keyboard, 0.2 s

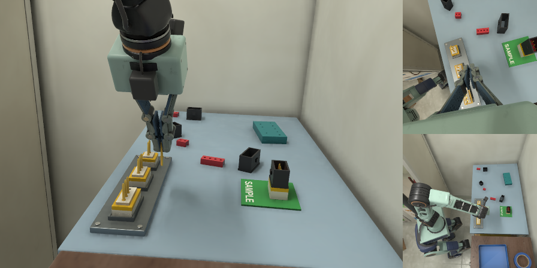R -59 198 555, 6 89 46, 99 -1 -11, 2. Base. Camera 301, 1 32 95, 100 -4 0

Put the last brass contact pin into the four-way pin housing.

> a25 f3 s28 q2 x2
